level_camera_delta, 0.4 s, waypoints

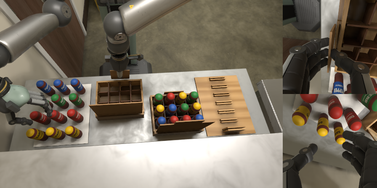R -357 557 153, 19 96 -21, 75 -1 66, 48, tips 0 -33 145, 23 32 146, 0 32 146, -23 32 146. L -90 649 392, -9 99 13, 6 13 -99, 0, tips 0 8 145, 23 -7 146, 0 -7 147, -23 -7 146. Base. Camera 769, 1 92 39, 100 -1 0

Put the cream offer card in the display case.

R500500500500500500501t500500500i500500501m500500501r500500501 L492504495500500500500t500474484i500512494m500515493r500514494 B500500500
